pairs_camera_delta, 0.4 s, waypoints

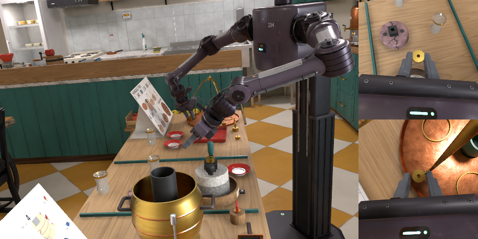R 65 -21 2081, 34 67 66, 85 9 -52, 31. L 31 86 1242, -57 64 51, 40 -32 86, 22. Base. Camera 651, -10 -95 -30

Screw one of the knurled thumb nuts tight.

R: position x=+4 y=-1 z=-2 rotation rx=-2.3 ry=-24.0 rz=-7.8 grip=-15 | L: position x=+0 y=+0 z=+0 grip=-9 | base forward=+0 left=-1 turn_left=+0.0
